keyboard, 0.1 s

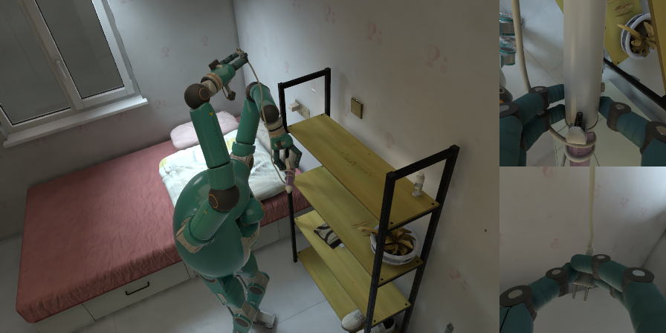R -86 456 1111, 52 -7 85, -77 38 51, 1, tips 0 -11 145, 12 -3 140, -12 17 147. L 46 940 1136, 27 94 -22, 93 -31 -19, 27, tips 0 22 145, 12 -22 146, -12 -22 147. Camera 2219, -8 63 77, 99 13 0

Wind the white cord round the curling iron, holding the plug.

R> d14 r3 s17 i2 e1 j2 x1 L> a10 r3 s9 e5 l3 x15
